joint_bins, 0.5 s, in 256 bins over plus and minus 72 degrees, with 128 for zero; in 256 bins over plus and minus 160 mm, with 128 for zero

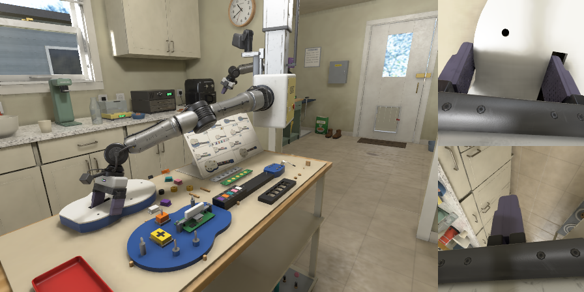R joints -15 121 24 121 96 -57 -42, 481 -367 332, 52 0 -85, -85 0 -52, 0. L joints 79 75 -116 26 108 -54 -142, 334 921 50, 3 38 -93, 100 -10 -1, 83. Torso joints 334. Base. Camera -290 1389 436, 41 -87 -27, -91 -42 -3

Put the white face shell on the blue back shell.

128 128 128 128 128 128 128 0 136 131 128 134 120 125 131 198 128 128 128 128
